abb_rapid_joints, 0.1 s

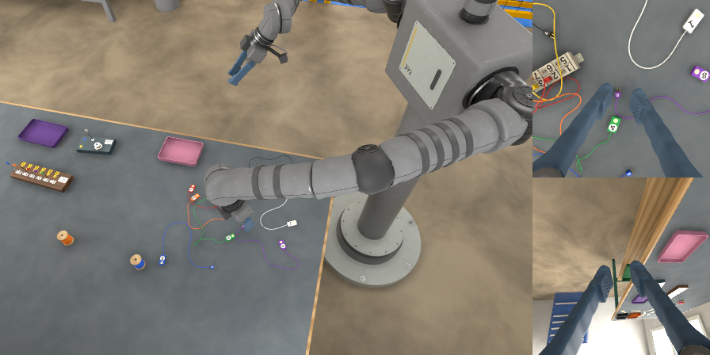R joints 61 63 -58 125 85 -110 105, 551 -330 176, 55 -15 -82, 25 97 0, 24. L joints 92 9 -124 43 -82 91 -159, 656 126 43, -16 -6 -98, -36 93 0, 24. Camera 730 610 1016, -16 -52 -84, -95 31 -2
T_ROB_R: MoveAbsJ [60.5,62.8,-58.0,125.5,84.5,-109.8,104.7], vmax, fine, tool0;
T_ROB_R: g_MoveTo 24.4;
T_ROB_L: MoveAbsJ [92.1,8.6,-123.8,43.2,-81.8,90.8,-159.1], vmax, fine, tool0;
T_ROB_L: g_MoveTo 24.2;

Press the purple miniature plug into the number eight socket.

T_ROB_L: MoveAbsJ [91.6,8.4,-123.8,42.7,-81.8,90.6,-159.1], vmax, fine, tool0;
T_ROB_L: g_MoveTo 15.2;
